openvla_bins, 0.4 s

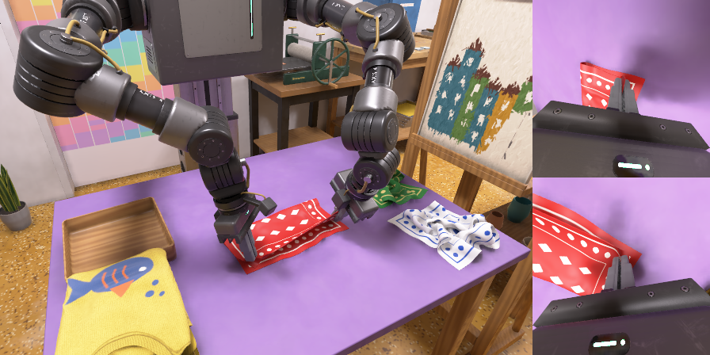R -34 163 715, 24 87 43, -32 49 -81, 2. L 176 93 821, -20 56 80, 40 79 -46, 2. Base. Camera 1335, 0 -85 -52

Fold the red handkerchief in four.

128 128 128 128 128 128 61 128 128 128 128 128 128 60 128 128 128
